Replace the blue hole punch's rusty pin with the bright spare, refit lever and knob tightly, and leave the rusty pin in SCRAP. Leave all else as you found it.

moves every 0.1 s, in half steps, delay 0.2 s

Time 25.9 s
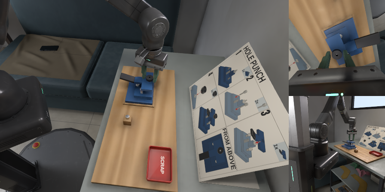C550 R509626376499600501418499557038e446499367

R498500499500506500500
hold
hold
hold
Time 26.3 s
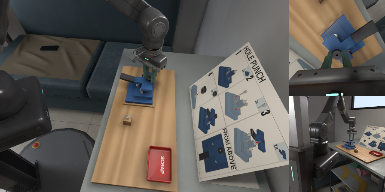C550 R509626376500600500425500566027e446499367

hold
R498500499501456498500
R498500499501412498500
R498500499500398500500
R498500499498396499500
R498498499498396499500
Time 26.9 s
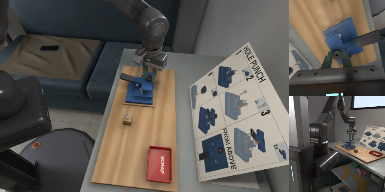C550 R509626376500600500402500519027e446499367

R498498499498396499500
R498498499498396499500
R498498499498396499500
R498498499501396498500
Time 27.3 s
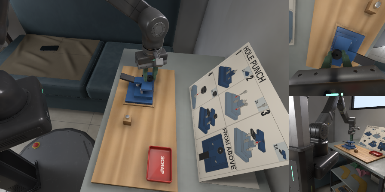C550 R509626376500600500413500451027e446499367

R498498499501396498500
R498498499499398497500
R498498499499398497500
R498498499500396500500
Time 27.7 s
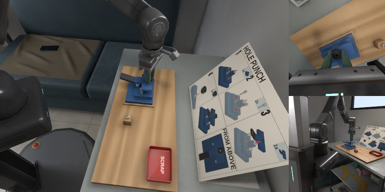C550 R509626376500600500474500403027e446499367

R498498499500396500500
R498498499501396498500
R498498499500396500500
R498498499500396500500
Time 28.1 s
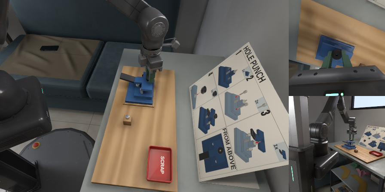C550 R509626376500600500559500419027e446499367

R498498499501396498500
R498498499499398497500
R498498499498398499500
R498498499498396499500
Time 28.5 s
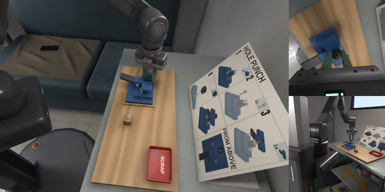C550 R509626376500600501597500476027e446499367

R498498499501396498500
R498498499499396497500
R498498499499396497500
R498498499499396497500
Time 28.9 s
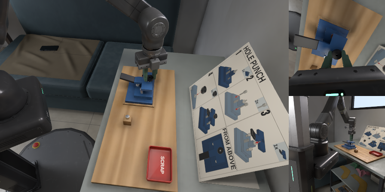C550 R509626376500600501585500552027e446499367

R498498499499396497500
R498498499501396498500
R498498499501404498511
R498498499501442498500
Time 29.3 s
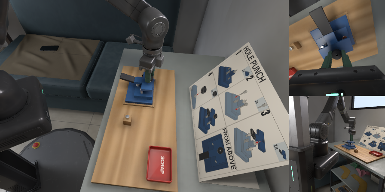C550 R509626376499600500512500599027e446499367

R498498499501480498500
hold
hold
hold
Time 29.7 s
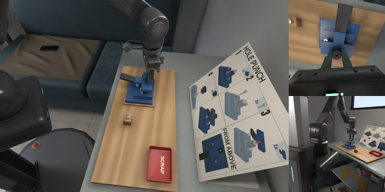C550 R509625376500600500485500599038e446499367

R500498500500508500500
R498498499500546500500
R497500501500586500500
R497500501500602500500
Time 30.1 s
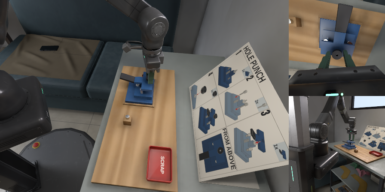C550 R509625376500600500493500600038e446499367

R500498500500606500500
R498498499500606500500
R498498499500606500500
R497498501502606501500
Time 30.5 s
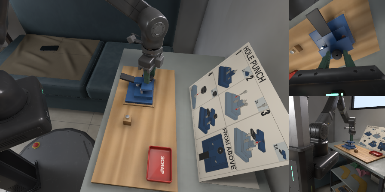C550 R509625376500600500565500576038e446499367

R499498502502606501500
R498500499500606500500
R498500499500606500500
R498498499500608500500
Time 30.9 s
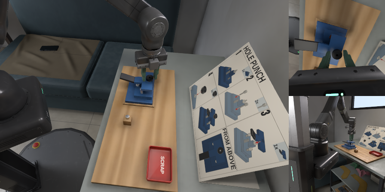C550 R509626376500600501600500495038e446499367

R498498499500608500500
R498498499500606500500
R498498499502606501500
R497498501502606501500
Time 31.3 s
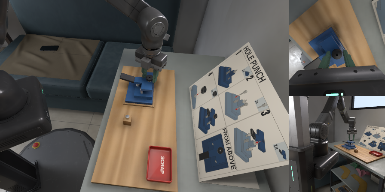C550 R509625376501600500564500423038e446499367

R498500499500606500500
R500500500500606500500
R497498501502606501500
R497498501502606501500
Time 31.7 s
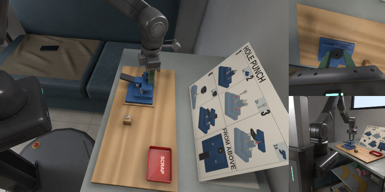C550 R509626376501600500488500401038e446499367

R498498499500606500500
R498498499500606500500
R498498499500606500500
R498500499500606500500
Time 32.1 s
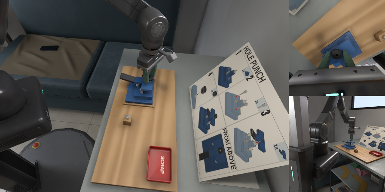C550 R509625376500600500426500433038e446499367

R498500499500606500500
R497498501502606501500
R497498501503606499500
R498498499500606500500
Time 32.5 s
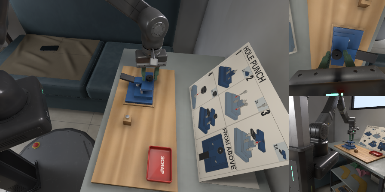C550 R509626376500600500400500509038e446499367

R498498499500600500479
R500498500500564500500
R498498499500526500500
hold
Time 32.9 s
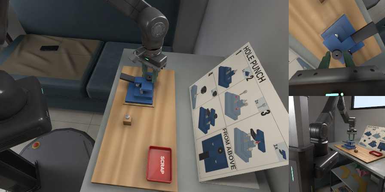C550 R509625376500600500433500575038e446499367

hold
hold
hold
R498500499500454500500
R498500499500408500500
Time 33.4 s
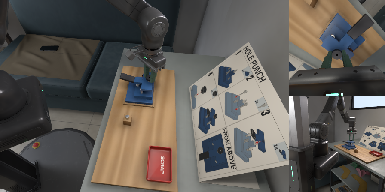C550 R509625376500600500438500578028e446499367

R498500499500394500500
R498500499500394500500
R498500499498392499500
R498500499498392499500
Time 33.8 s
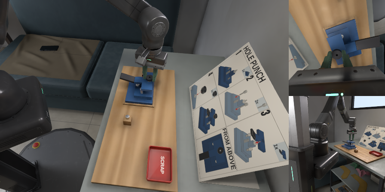C550 R509625376500600500401500514028e446499367

R498500499500392500500
R498500499500392500500
R498500499500394500500
R498500499500394500500
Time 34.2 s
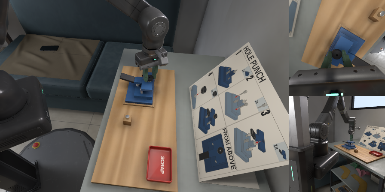C550 R509625376499600500423500436028e446499367

R498498499500392500500
R498498499500392500500
R496498498500392500500
R496498498498392499500
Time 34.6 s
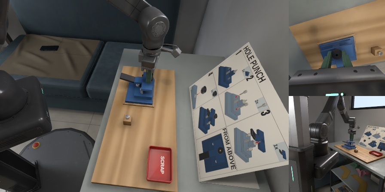C550 R509625376500600500504500400028e446499367

R498498499498392499500
R498498499500394500500
R498498499500394500500
R498496499498392499500
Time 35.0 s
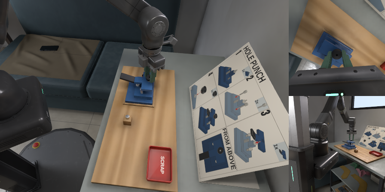C550 R509625376500600500576500435028e446499368

R498494499498392499500
R498492499500392500500
R498494499500392500500
R498494499500400500500
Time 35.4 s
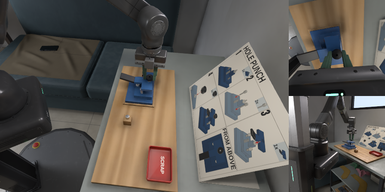C550 R509624376501600500600499503028e445498367

R498496499498440499500
R498498499498480499500
R498498499500496500500
hold
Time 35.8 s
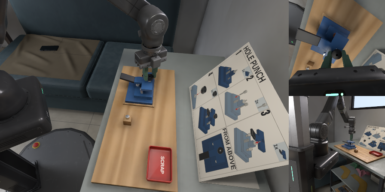C550 R509624376501600499587500549028e445498367

hold
R498494499500516500500
R498488504500534500500
R496482516500538500500
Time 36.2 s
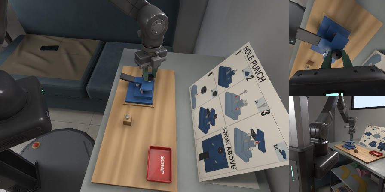C550 R509623376501600500591500541028e445498367

R496484534500538500500
R496498559500538500500
R494516580500538500500
R493528591502536501500
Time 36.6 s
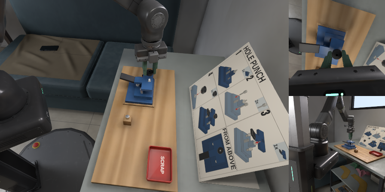C550 R508621383500600499599500516028e443498371

R491536590502536501500
R494550580501538498500
R494562567501538498500
R496566543502538501500
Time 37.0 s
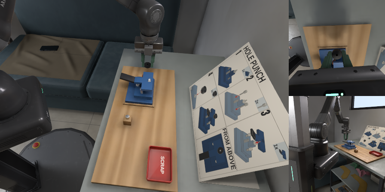C550 R507630403500600499599500487028e445505383

R498562521502538501500
R499546506503538499500
R498528499501534498515
R497514496500522500500
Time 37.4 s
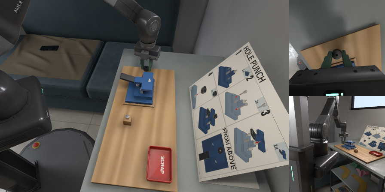C550 R506643409500600500591500459028e450514389

R498504499
hold
hold
hold
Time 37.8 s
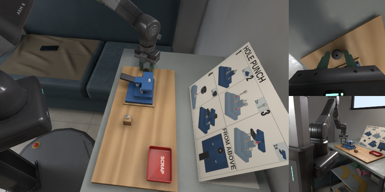C550 R506645409500600500587500450043e451515390

R498484499500516500500
R498470499501532498503
R497456496501536498500
R497448492500536500500
R495440484500538500500
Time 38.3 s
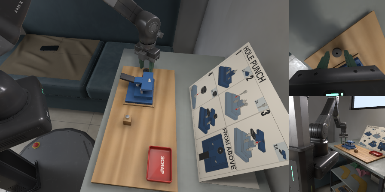C550 R506638409500600500573500432046e448511388

R492436473500538500500
R487442457500536500500
R484454444502536501500
R483468437502536501500
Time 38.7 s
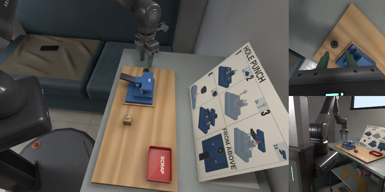C550 R505627403501600500554500416046e442502381

R482478432499536502500
R480484431499536502500
R480488431500538500500
R481496438498538499500
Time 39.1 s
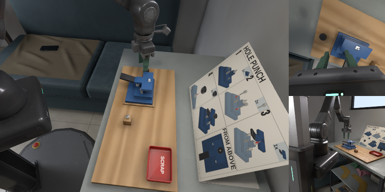C550 R501621388500600501528501404046e439495372

R484504449498536499500
R491510470500536500500
R496512486500534500500
R497508496500520500500
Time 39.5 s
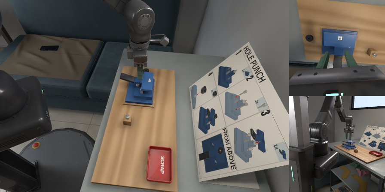C550 R498622377500600500499500400046e438493367

hold
R498498499500502500500
hold
hold
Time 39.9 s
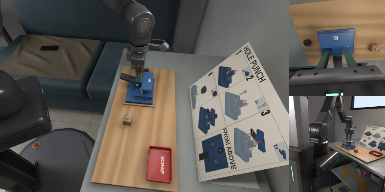C550 R498623377500600500490500401046e439494367

R498508499
R498518499500498500500
R497524501
R497524501
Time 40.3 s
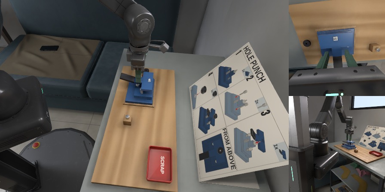C550 R498625377500600500490500400046e440495368

R498516499
R498508499
R498504499
hold
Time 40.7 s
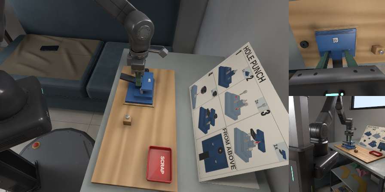C550 R498629377500600500491500400046e442497369

hold
R498498499500500500474
hold
hold
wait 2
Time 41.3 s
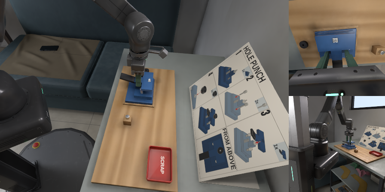C550 R498630377500600500491500400041e442497369

hold
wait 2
R499490502
R499480502
R498472499
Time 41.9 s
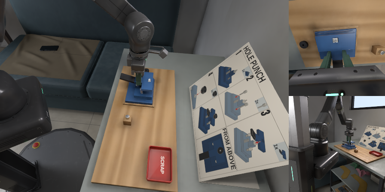C550 R498629377500600500491500400031e442497369

R499466497
R505462491
R510462481
R522482457
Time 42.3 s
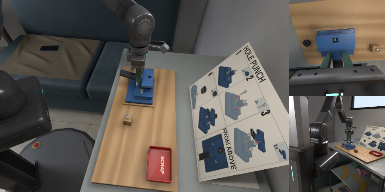C550 R499622376500600500491500400031e439493367

R533504438
R540520428
R542524425498500499500
R540530424
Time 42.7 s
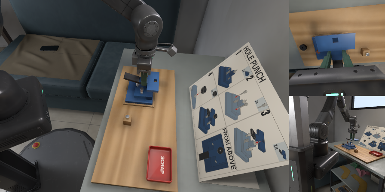C550 R507623362499600501490500400031e443495361

R538536427
R536550435
R530562448498502499500
R517564468
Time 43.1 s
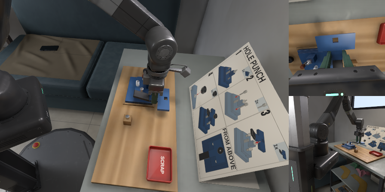C550 R516633347499600500490500400031e454503354

R506556485
R498542495
R498528499501500498516
R497512501
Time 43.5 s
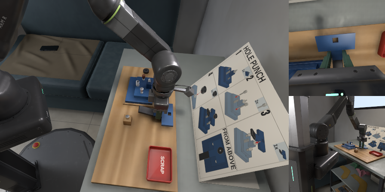C550 R518644343500600499490499401031e462511352

R497502501
hold
hold
hold
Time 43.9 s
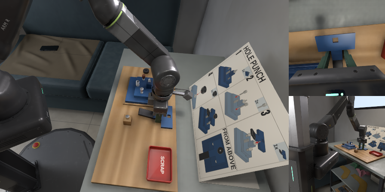C550 R518646343500600500490500401047e463513352

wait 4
R499498502
hold
hold
R497498501
hold
R497496501
R497484501
R496468503500500500483
R495444509
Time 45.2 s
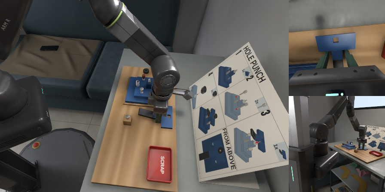C550 R518645344500600500490500401047e463512352

R492426519
R484420544
R475428568
R471448586
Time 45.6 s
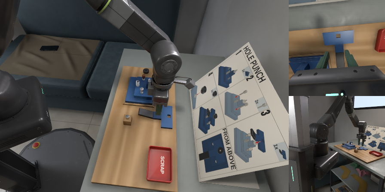C550 R515629351500600500490500401030e454503354

R467466593
R464478599
R466486600
R467496593
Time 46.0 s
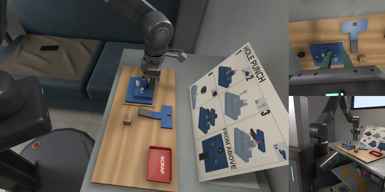C550 R509622369500600500490500401030e444497363

R470506579
R480518551
R491526522
R497518505
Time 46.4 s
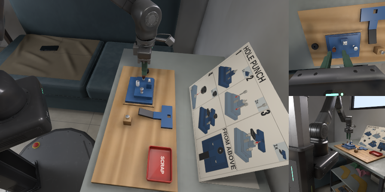C550 R503624386500600499490499401030e441497372

hold
hold
hold
hold
